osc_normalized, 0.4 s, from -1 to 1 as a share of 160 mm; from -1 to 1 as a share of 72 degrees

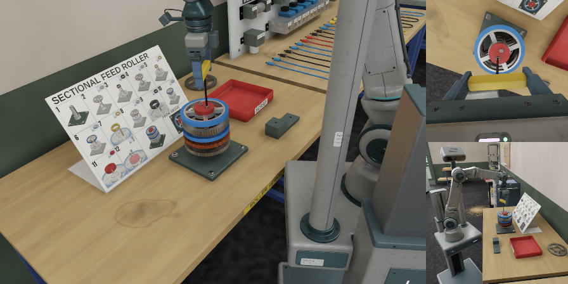R 206 444 280, -1 0 -100, 100 -8 -1, 89. Base. Camera -630 281 682, 79 15 -59, 13 -99 -7

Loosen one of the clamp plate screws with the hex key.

[0.003, -0.008, 0.001, 0.005, 0.002, 0.660, -0.44, 0.000, 0.000, 0.000]
